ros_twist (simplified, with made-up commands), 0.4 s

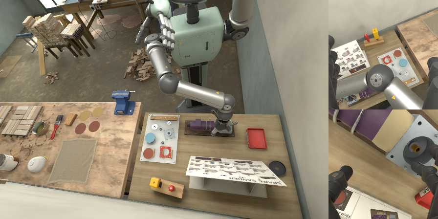R 528 79 90, 0 0 -100, -49 87 0, 85, tips 0 -54 145, 23 69 147, 0 48 147, -23 102 130. L 389 -189 707, 69 -39 -61, -58 -80 -15, 126, tips 0 76 145, 23 -74 147, 0 -74 147, -23 -74 147. Base. Camera 901 -93 1087, -50 -15 -85, 5 98 -21

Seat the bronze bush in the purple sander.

right_twist: {linear: {x: 0.000, y: 0.002, z: 0.000}, angular: {x: 0.00, y: 0.00, z: 0.00}}
right_gripper: {position: 0.084}
right_thumb: {thumb_x: 0.000, thumb_y: 0.000, thumb_z: 0.000}
right_index: {index_x: 0.000, index_y: 0.000, index_z: 0.000}
right_middle: {middle_x: 0.000, middle_y: 0.000, middle_z: 0.000}
right_ring: {ring_x: 0.000, ring_y: 0.000, ring_z: 0.000}
left_twist: {linear: {x: 0.000, y: 0.004, z: 0.001}, angular: {x: 0.00, y: 0.00, z: 0.00}}
left_gripper: {position: 0.126}
left_thumb: {thumb_x: 0.000, thumb_y: 0.000, thumb_z: 0.000}
left_index: {index_x: 0.000, index_y: 0.000, index_z: 0.000}
left_middle: {middle_x: 0.000, middle_y: 0.000, middle_z: 0.000}
left_ring: {ring_x: 0.000, ring_y: 0.000, ring_z: 0.000}
cmd_vel: {linear: {x: 0.000, y: 0.000}, angular: {z: 0.000}}
